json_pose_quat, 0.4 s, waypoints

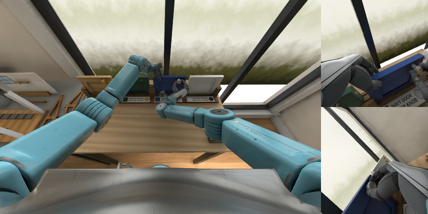R 615 -116 163, 100 1 0, 1 -100 6, 19, tips 15 30 124, 24 64 125, 6 64 126. L 648 4 172, 0 -42 -91, -100 -1 0, 13, tips 15 -32 124, 25 -60 125, 5 -60 126. Base. Head 0 56. Camera 114 0 631, 56 0 -83, 0 -100 0
{"right": {"position": [0.615, -0.116, 0.163], "rotation": [0.018, 0.707, 0.024, 0.707], "gripper": 0.019, "thumb": [0.015, 0.030, 0.124], "index": [0.024, 0.064, 0.125], "middle": [0.006, 0.064, 0.126]}, "left": {"position": [0.648, 0.004, 0.172], "rotation": [0.154, 0.694, -0.687, 0.154], "gripper": 0.013, "thumb": [0.015, -0.032, 0.124], "index": [0.025, -0.060, 0.125], "middle": [0.005, -0.060, 0.126]}, "base": [0.000, 0.000, 0.000], "head": [0.000, 0.978]}

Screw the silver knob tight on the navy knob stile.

{"right": {"position": [0.615, -0.117, 0.163], "rotation": [-0.226, 0.671, -0.220, 0.672], "gripper": 0.004, "thumb": [0.017, 0.045, 0.120], "index": [0.023, 0.056, 0.123], "middle": [0.006, 0.055, 0.123]}, "left": {"position": [0.648, 0.003, 0.170], "rotation": [0.151, 0.693, -0.687, 0.156], "gripper": 0.001, "thumb": [0.018, -0.059, 0.114], "index": [0.022, -0.045, 0.120], "middle": [0.005, -0.048, 0.120]}}
